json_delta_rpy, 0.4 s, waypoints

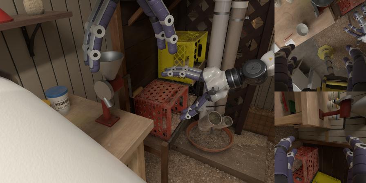R 826 18 995, 59 69 -42, 33 26 91, 202, tips 29 -117 235, 29 117 235, -29 116 235, -29 -117 234. L 610 289 1304, 0 0 -100, 13 -99 0, 202, tips 29 117 235, 29 -117 235, -29 -117 235, -29 117 235. Camera 100 439 1469, 84 -26 -48, -33 -94 -6

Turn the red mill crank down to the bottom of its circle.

{"done": true}
